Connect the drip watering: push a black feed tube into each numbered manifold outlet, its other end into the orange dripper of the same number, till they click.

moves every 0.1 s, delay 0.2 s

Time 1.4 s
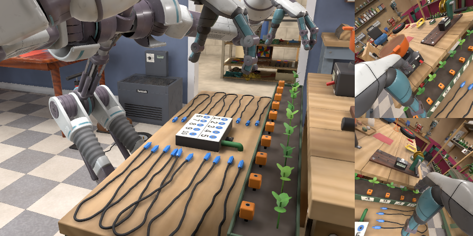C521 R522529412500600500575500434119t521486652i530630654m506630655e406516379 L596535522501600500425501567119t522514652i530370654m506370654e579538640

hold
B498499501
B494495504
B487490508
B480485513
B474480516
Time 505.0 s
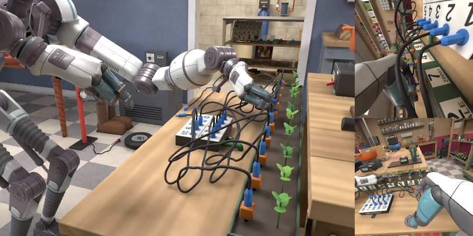C521 R462551413538577552581499441050t521509654i521606655m509555593e318561377 L571571460585542469531508595000t522457634i527432637m509444579e468585584

hold
hold
L501509499499500502500t507471482i507528479
L501511499497500504500t507469481i507529477
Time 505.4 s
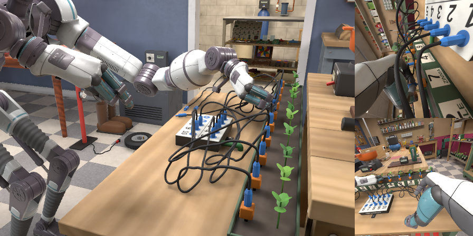C521 R462551413538577552581499441050t521509654i521606655m509555593e318561377 L571571460585543468531510595000t522457634i527432637m509444579e468585584

L501513499496500505500t507469480
L500513499496500505500i507530476
L500515499496500505500
L501515498496500505500
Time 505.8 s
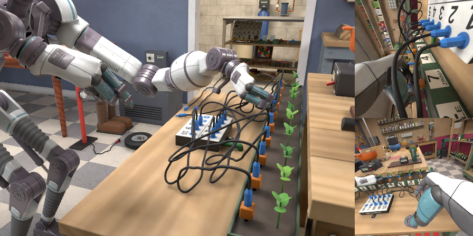C521 R462551413538577552581499441050t521509654i521606655m509555593e318561377 L571573460583545466530516594000t521456634i527432638m509444579e467586584

L501516498496500505500
L501518498496500505500
L500518498
hold
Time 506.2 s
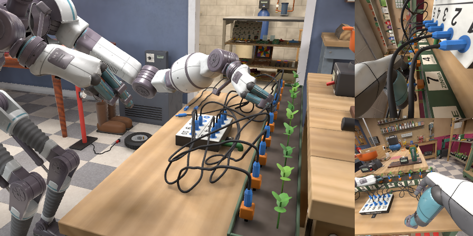C521 R462551413538577552581499441050t521509654i521606655m509555593e318561377 L571574461580547463529524593000t519455633i527431638m509444579e466587584

hold
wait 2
L500512498
L500509498
L500506499
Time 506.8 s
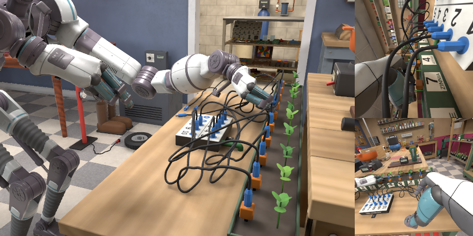C521 R462551413538577552581499441050t521509654i521606655m509555593e318561377 L571574460579548462529526592000t518455633i527431638m509444579e466588584

L500504499
L500504499
hold
hold
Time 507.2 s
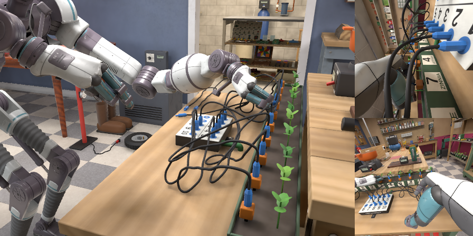C521 R462551413538577552581499441050t521509654i521606655m509555593e318561377 L571574460579549462529525592000t519455633i527432638m509444579e466587584

Lt510469481
L500504499t509473484i506527479m500500501
Lt507486492i503512489m500501506
L500503499t506501499i500496496m500502512
L500503499501500501500t505506500i498491497m500501511
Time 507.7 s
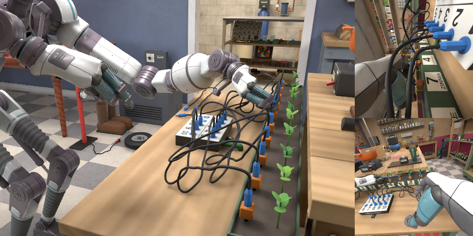C521 R462551413538577552581499441050t521509654i521606655m509555593e318561377 L571574460579549462529525592000t519455633i528432638m509444580e466587584

L500500498503500503500t504507501i496490499m500500507
L502496498505498505500t503507501i497491501
L503495499507497506500
L503494499507498506500t500501500m500500501
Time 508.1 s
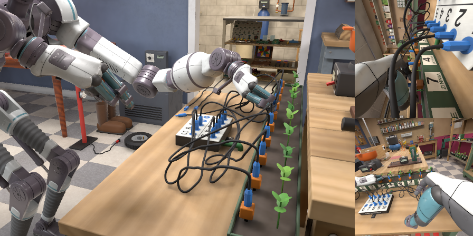C521 R462551413538577552581499441050t521509654i521606655m509555593e318561377 L572574460578552464528524593006t524461633i526423635m509446592e467586583

L503494498507498506500t499498500
L503495498507497505500
L502496499504498503500i499500500
hold
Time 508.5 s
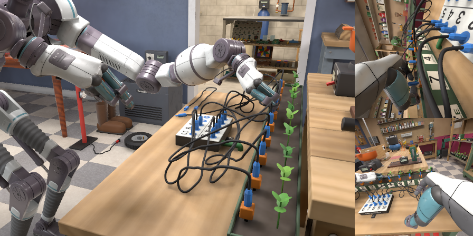C521 R462551413538577552581499441050t521509654i521606655m509555593e318561377 L573572460574562473522516596009t525462633i526420635m509446593e471580580

hold
Li499500501m499500500
hold
Lt499496500i500504500
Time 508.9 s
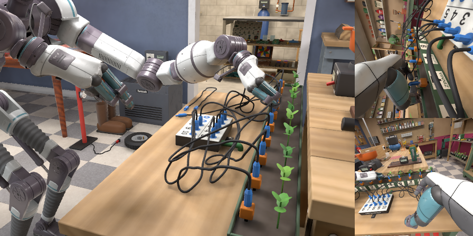C521 R462551413538577552581499441050t521509654i521606655m509555593e318561377 L573571460573563475521514597008t525461633i526421635m509446593e472578578

Li501505500
Lt500496500i501505500m501500500
Lt500502500i500505500
Li500505500
Lt500500499i500501500
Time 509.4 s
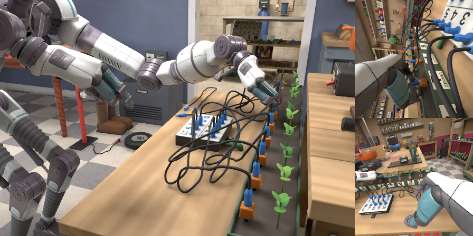C521 R462551413538577552581499441050t521509654i521606655m509555593e318561377 L573571460573563475521514597002t524458634i527426635m508446593e472578578

Lt502487495i502510495m500500498
Lt503476488i504519487m500501496
Lt505470482i506526481
Lt505471483m500500496
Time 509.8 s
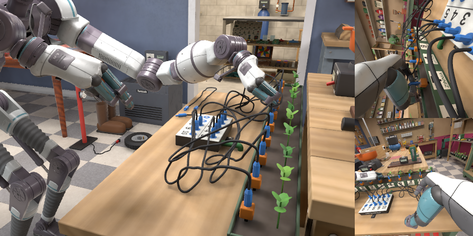C521 R462551413538577552581499441050t521509654i521606655m509555593e318561377 L573571460573563475521514597000t524458633i527430635m509446592e472578578

L499501500i505526482m500500496
L499501499m500500496
L498502499499500501500t505472483m500500496
L498503499
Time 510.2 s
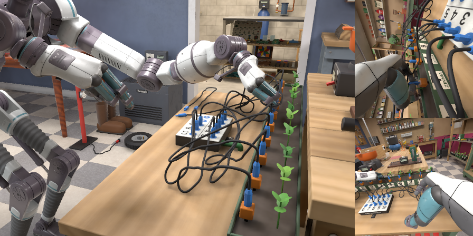C521 R462551413538577552581499441050t521509654i521606655m509555593e318561377 L573571460573563475521514597000t524456632i528430634m509446587e472578578

L499505499497500501500m500500496
L499507499496500501500
L499509500495500501500
L500511500495500501500m500499498
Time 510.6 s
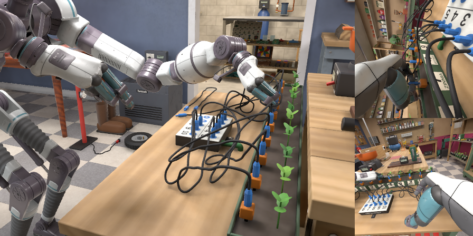C521 R462551413538577552581499441050t521509654i521606655m509555593e318561377 L573572460573563473521517596000t522456633i528430635m509446582e472579578

L501513500496500501500
L501515501496500501500
L501517501496500501500
L501518501496500502500
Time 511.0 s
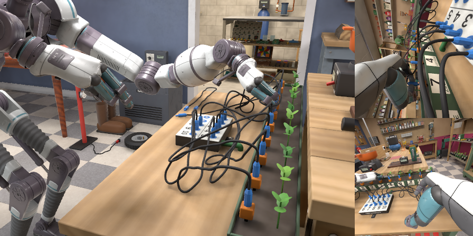C521 R462551413538576552581499441050t521509654i521606655m509555593e318561377 L572572460572562469520524595000t519455632i528431634m509445579e470582579

L502517501
hold
hold
L502516501499500501500
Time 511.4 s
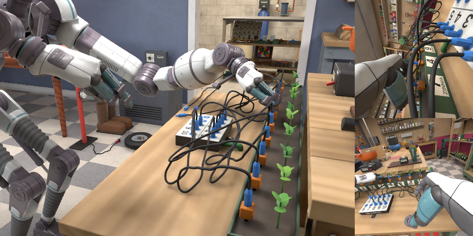C521 R462551413539576552581499441050t521509654i521606655m509555593e318561377 L572573460571561465520531593000t516453631i528431634m509445579e468584580

L503516502497500501500
L503517502497500501500
L503518502497500501500
hold
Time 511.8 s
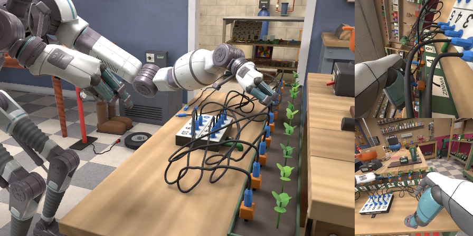C521 R462551413539576552581499441050t521509654i521606655m509555593e318561377 L572573460571560463520533592000t516453631i528431634m509445579e468585580

L503519501
hold
hold
L502515501
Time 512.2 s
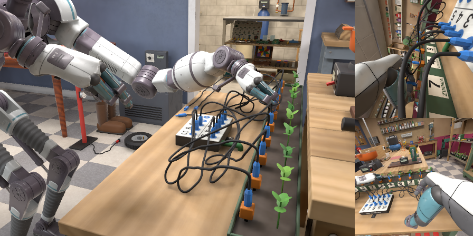C521 R462551413539576552581499441050t521509654i521606655m509555593e318561377 L572574460570559461520537591000t515453631i528430634m509445579e467586580

L501511500
L501507500
L501504500
L501503500
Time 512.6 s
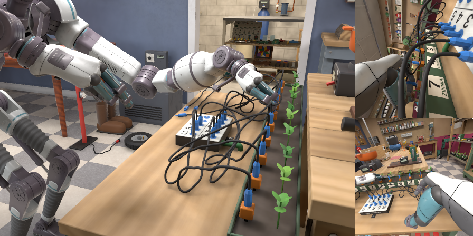C521 R462551413538576552581499441050t521509654i521606655m509555593e318561377 L572574460570560461519537591000t515453631i528431634m509445579e467586580

hold
hold
L500503501t512476487i504524485m500499501
L500502501t510488494i502512493m500500506
Lt507502500i499497499m500502510
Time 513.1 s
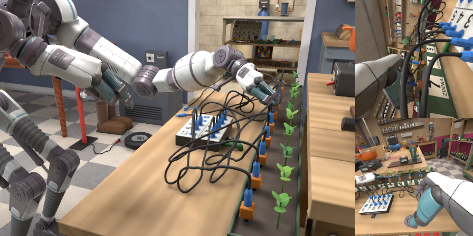C521 R462551413538577552581499441050t521509654i521606655m509555593e318561377 L572573460570560461519536591000t515453631i528431634m509445579e467586580

L501501500501500500500t506507502i498491501m500501510
L501500500505500499500t507508502i498491502m499499510
L501497499508500498500t506507501i497493501
L501496499510500498500t503503501i498495501m500499503
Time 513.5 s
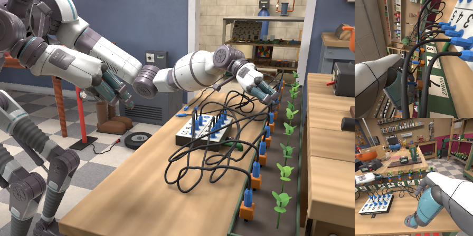C521 R462551413538577552581499441050t521509654i521606655m509555593e318561377 L572574460570560462519535592002t521458633i527425635m509447590e467586580

L500497498511501498500t501500500
L501496498511501498500t499499500
L501497499510500499500t499499500i499500500
hold
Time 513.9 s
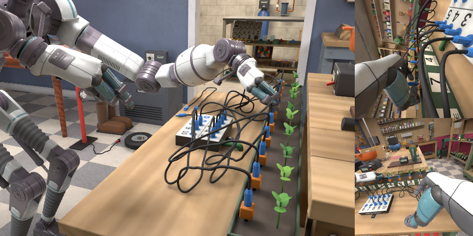C521 R462551413538577552581499441050t521509654i521606655m509555593e318561377 L573572460572563471521521596009t525462633i526420636m509445594e470581579

L500499499502500500500m500500499
L500500499i499500500
hold
Li499501500m499500500
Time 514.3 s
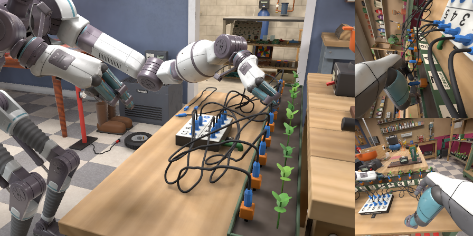C521 R462551413538577552581499441050t521509654i521606655m509555593e318561377 L573571460573564475521514597008t524462634i526421636m509445593e473577578

L501500499
L502499498
L502499499
hold
hold
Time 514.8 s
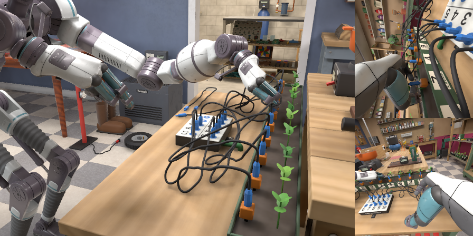C521 R462551413538577552581499441050t521509654i521606655m509555593e318561377 L573571460573564475521514597007t524462634i526422635m508446593e473577578

Lm501500500
Lt500499500i500501500
Lt500495500i501505500
hold
Li501505500
Lt500502499i500505500
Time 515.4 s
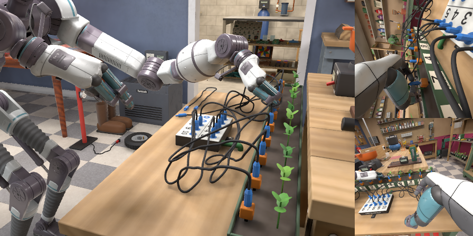C521 R462551413538577552581499441050t521509654i521606655m509555593e318561377 L573571460573564475521514597003t524459634i527426635m509446593e473576578

Lt501496497i501505498
Lt502483491i503515491m500500497
Lt504472485i505523484m500501496
Lt504470483i505525482m500500496
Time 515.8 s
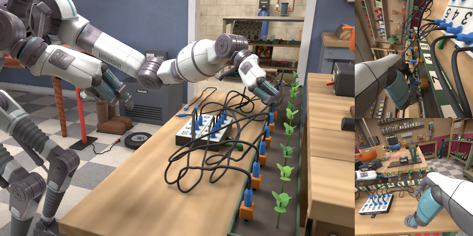C521 R462551413538577552581499441050t521509654i521606655m509555593e318561377 L573571460573564475521514597000t524459633i527430635m509446592e473576578

L499500500499500500500m500500496
L498501500m500500496
L498501500499500500500m500500496
L498502500499500500500i505526482m500500496
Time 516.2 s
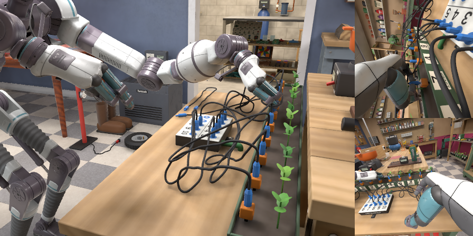C521 R462551413538577552581499441050t521509654i521606655m509555593e318561377 L573571460573564475521514597000t523456632i528430634m509446587e473577578

L499504500498500500500
L499506501496500501500m500500496
L500508501496500501500
L501510501496500501500
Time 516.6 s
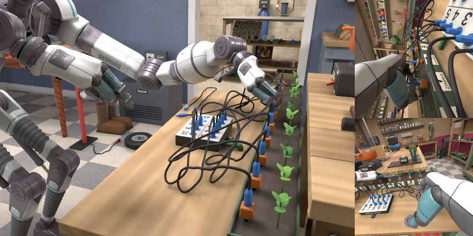C521 R462551413538577552581499441050t521509654i521606655m509555593e318561377 L573571459573563473521517596000t521455632i528431634m509446582e472578578

L501511501496500501500t508472483m500499498
L501513501497500501500
L501515501497500501500
L502516501496500502500
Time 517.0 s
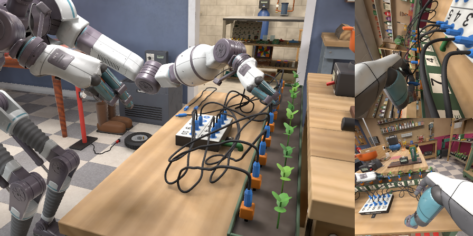C521 R462551413538576552581499441050t521509654i521606655m509555593e318561377 L572572459572562468521524595000t519455632i528431634m509445579e470581579

L502517501496500502500
L503518502497500501500
hold
L503517501
